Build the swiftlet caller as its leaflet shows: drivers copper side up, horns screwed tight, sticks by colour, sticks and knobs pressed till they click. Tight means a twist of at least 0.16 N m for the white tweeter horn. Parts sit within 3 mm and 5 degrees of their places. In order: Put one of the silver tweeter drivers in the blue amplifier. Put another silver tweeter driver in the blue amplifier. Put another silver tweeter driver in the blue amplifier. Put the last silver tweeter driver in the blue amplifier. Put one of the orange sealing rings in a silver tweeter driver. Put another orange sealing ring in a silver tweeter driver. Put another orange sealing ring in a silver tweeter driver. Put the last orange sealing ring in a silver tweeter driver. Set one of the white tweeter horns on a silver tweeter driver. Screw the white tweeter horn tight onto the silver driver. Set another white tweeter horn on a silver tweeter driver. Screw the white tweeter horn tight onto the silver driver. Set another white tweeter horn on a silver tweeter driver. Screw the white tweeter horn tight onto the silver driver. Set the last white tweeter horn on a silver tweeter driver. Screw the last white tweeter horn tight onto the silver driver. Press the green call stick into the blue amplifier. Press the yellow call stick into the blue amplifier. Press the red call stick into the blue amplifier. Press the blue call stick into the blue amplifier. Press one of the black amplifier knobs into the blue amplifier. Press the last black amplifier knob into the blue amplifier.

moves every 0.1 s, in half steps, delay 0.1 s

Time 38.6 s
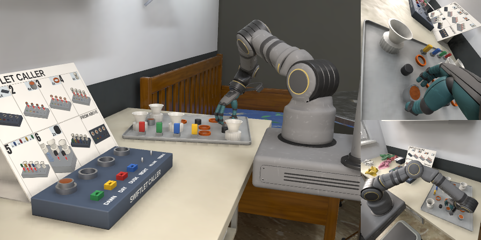C514 R545586611500600500415500447042t513512605i520567606m506566605e556507557

Rt500505500i500494500m500495500
Rt500505500i500494500m500495500
Rt500505500i500493500m500495500
Rt500502500i500493500m500495500
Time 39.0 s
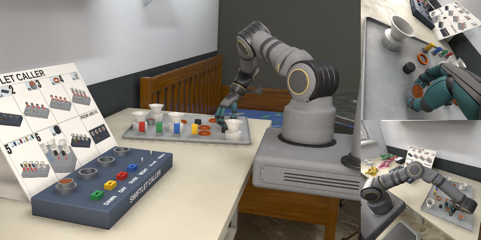C514 R545588611500600500415500447030t513517605i521560606m506560605e556508557

Rt500504499i499497499m500499499
R497486497t500510497i499496498m500497498
R495462491t501516496i499495498m500496498
R480436470i499494498m500495498e481452465
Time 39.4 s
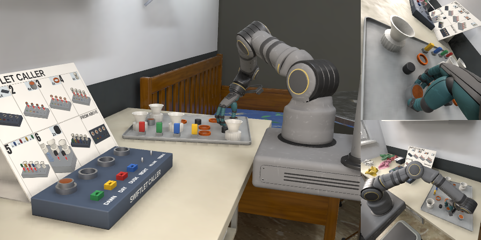C514 R545587611500600500415500447028t513518604i520558605m506559605e556508557

R458424438i499492499m500494499e468426437
R436428404i499492498e461414414
R422444381e464410400
R416462371
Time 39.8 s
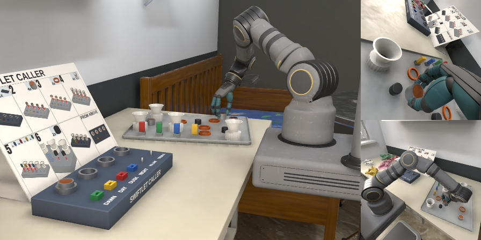C514 R538575601500600501415500448027t513519604i521558605m506559605e552497548

R413476365
R412484364497498500500
R412486364
R413488365e512452410
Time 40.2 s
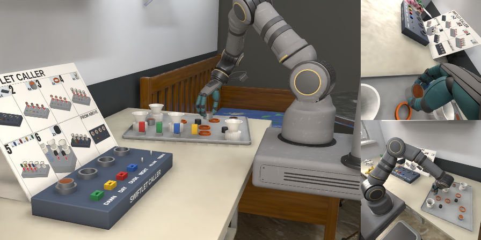C514 R523571579500600501415500447027t513519604i521558605m506559605e549484531

R413488365
R413488365
R413488365
R413486365
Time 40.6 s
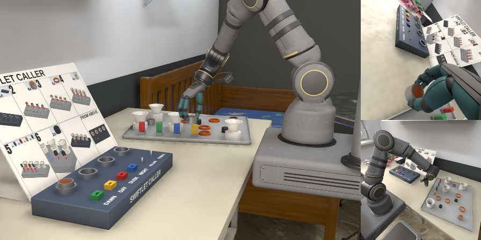C514 R508569556500600500415500447027t513519604i521558605m506559605e552476517

R411486367
R411486367
R413488368e507494452
R414488367500500500500
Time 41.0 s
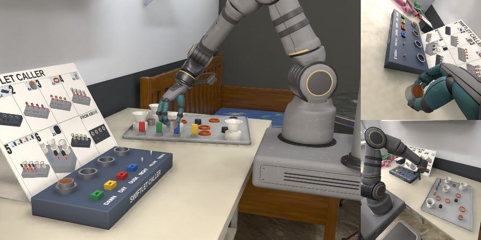C514 R493567534500600500415500447027t513519604i521558605m506559605e556472508

R413488365
R413488365
R411488367
R413488368
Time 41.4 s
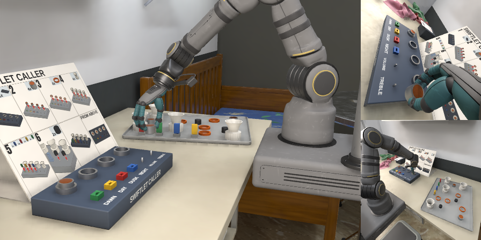C514 R478565512501600500415501447027t513519604i521558605m506559605e555472500

R411486367
R413490368e462534442
R411494367t502514497m499494498e458544438
R416504371e454552436
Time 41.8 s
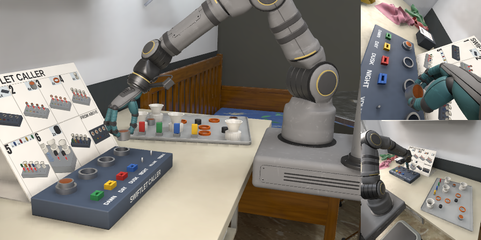C514 R463564489501600500415501447027t513519604i521558605m506559605e550476492

R418518377
R433534398
R453550429
R473548462
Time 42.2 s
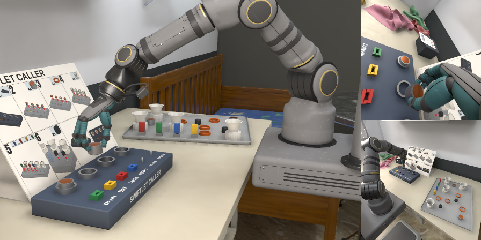C514 R450567469501600500415501447027t513519604i521558605m505559605e542486482

R488532487
hold
hold
hold
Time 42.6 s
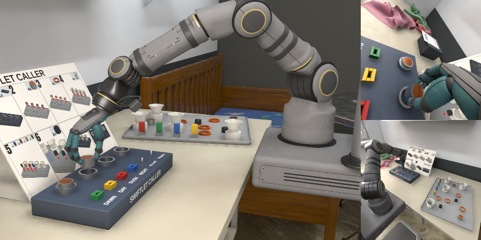C514 R447572466500600500415500447027t513519604i521558605m505559605e538491480

hold
hold
hold
R501498504
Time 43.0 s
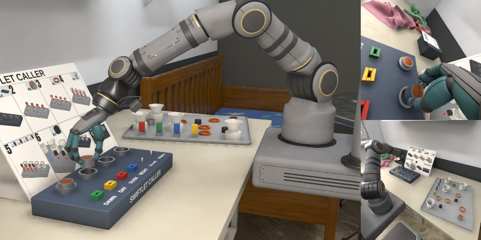C514 R447572466500600500415500447027t513519604i521558605m505559605e538491480

hold
hold
hold
R499502501501500501500
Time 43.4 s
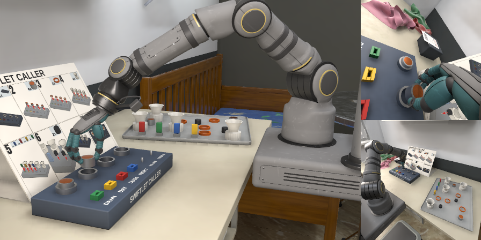C514 R447572466500600500415500447027t513519604i521558605m505559605e538491480

R499506501504500504500
R500510500
R501512501
R501512501
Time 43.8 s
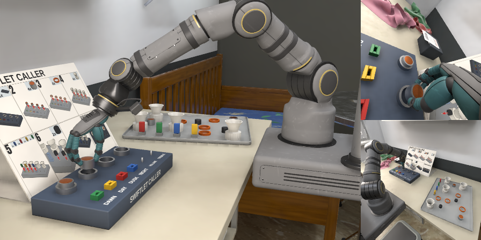C514 R447573466498600502415500447027t513519604i521558605m505559605e538491480

R500512503
R500514503
R500516503
R500516503
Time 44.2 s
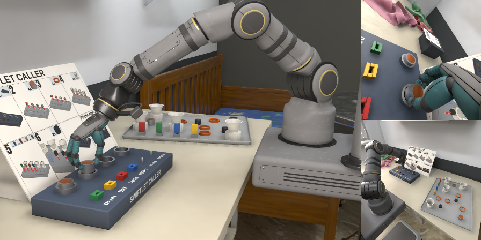C514 R447576466498600502415500447027t513519604i521558605m505559605e538491480

R500514503
hold
R501504501
hold
